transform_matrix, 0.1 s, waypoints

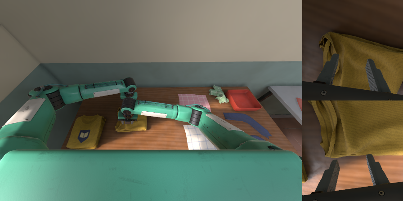R 409 162 885, -2 21 -98, 9 -97 -21, 49. L 560 174 884, -2 20 -98, 9 -97 -21, 49. Base. Head 0 54. Camera 129 1 1536, 58 0 -81, 0 -100 0
right matrix: 0.996 0.088 -0.019 0.409 0.090 -0.973 0.214 0.162 0.000 -0.215 -0.977 0.885; gripper: 0.049
left matrix: 0.996 0.092 -0.015 0.560 0.093 -0.974 0.205 0.174 0.004 -0.205 -0.979 0.884; gripper: 0.049
base: 0.000 0.000 0.000
head: 0.001 0.948

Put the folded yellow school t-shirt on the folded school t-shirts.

right matrix: 0.996 0.089 -0.016 0.410 0.091 -0.974 0.206 0.147 0.002 -0.206 -0.979 0.885
left matrix: 0.996 0.091 -0.015 0.561 0.093 -0.975 0.204 0.159 0.004 -0.204 -0.979 0.884
head: 0.000 0.954
